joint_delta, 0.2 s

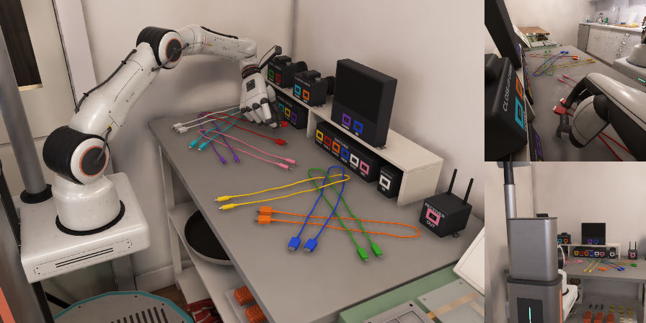R joints -31 53 57 -82 124 134, 704 153 899, 43 -37 -83, -66 -75 0, 6, tips 24 47 154, 25 83 156, 9 64 89, -14 60 80, -31 60 72. Torso joints 436. Base. Camera 55 -946 1504, 36 78 -51, 91 -42 -1

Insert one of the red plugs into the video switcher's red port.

R502413614523418522495t502516493i503485492m500500500r499501499l501499501 B500500500
